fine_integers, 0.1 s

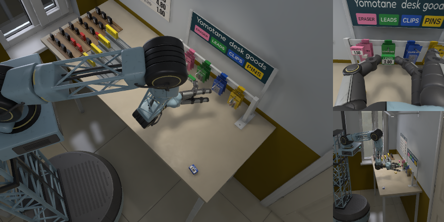R 745 48 1016, 93 38 -4, 38 -93 -2, 34, tips 0 -31 176, 30 108 170, 0 26 178, -30 113 167. Base. Camera 303 -620 2087, 23 45 -86, 92 -39 4
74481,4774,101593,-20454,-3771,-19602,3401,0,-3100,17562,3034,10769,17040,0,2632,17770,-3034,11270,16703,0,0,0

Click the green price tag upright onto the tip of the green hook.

75420,5108,102741,-20412,-3688,-19748,1941,0,-2728,17479,3034,11364,16580,0,2062,17600,-3034,11311,16692,-9,-2,1
